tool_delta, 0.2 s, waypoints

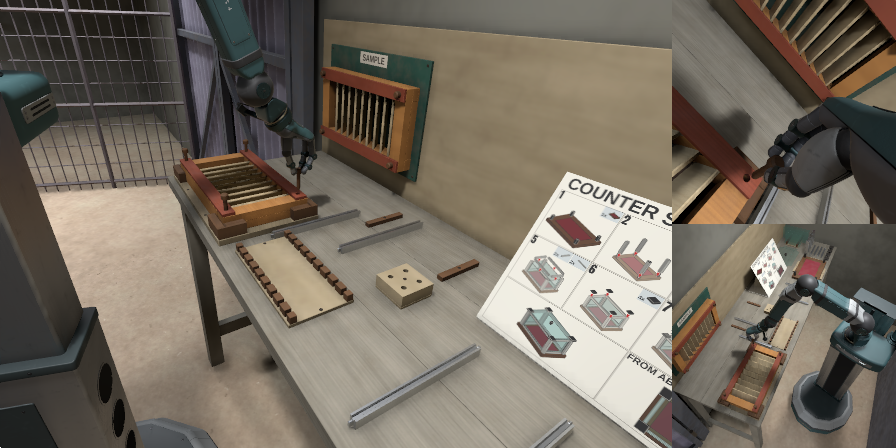R -83 359 915, 0 100 -1, 78 0 63, 9, tips 15 35 124, 24 59 126, 6 58 125. Base. Camera 482, 2 49 87, 100 -3 0

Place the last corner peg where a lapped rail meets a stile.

R500500501500500500491t503515495i498489496m500495498 B500500500
